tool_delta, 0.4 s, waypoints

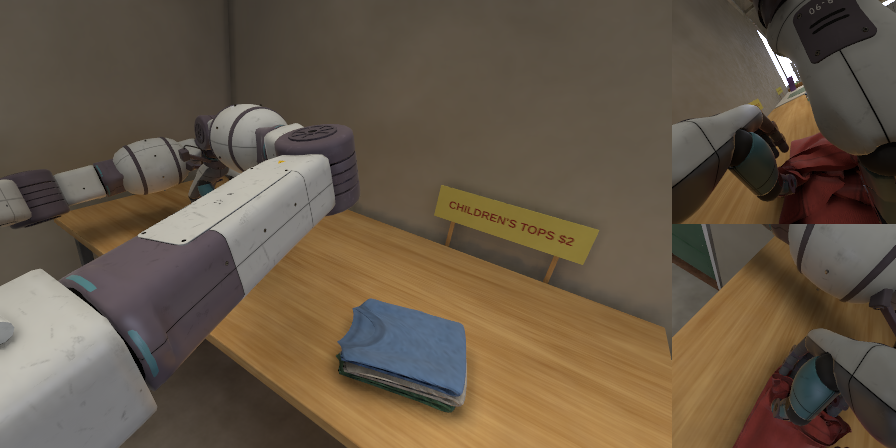R -282 461 861, 36 89 -26, -69 45 57, 40, tips 21 28 153, 30 89 154, 6 88 154. L -188 458 951, 37 89 -27, -83 45 33, 41, tips 21 -27 153, 30 -89 155, 6 -89 154. Base. Camera 1321, 4 44 90, 100 -9 0

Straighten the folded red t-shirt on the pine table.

R501499455500500501499t500499500i500501500m500502500 L500500453499500501499t500501500i500499500m500499500 B500500500
